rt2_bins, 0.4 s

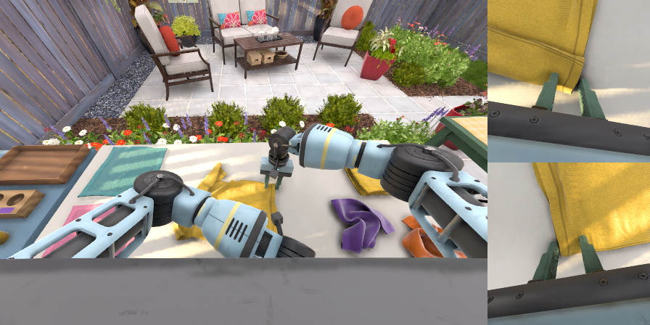R 496 -111 795, -23 6 -97, 10 99 4, 33. L 268 -95 797, 28 -1 -96, -11 -99 -3, 32. Base. Head 0 52. Camera 160 0 1363, 62 0 -78, 0 -100 0

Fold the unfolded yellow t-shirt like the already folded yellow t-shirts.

0 128 131 128 128 129 128 194 128 131 128 129 128 128 194 128 128 128 128 128
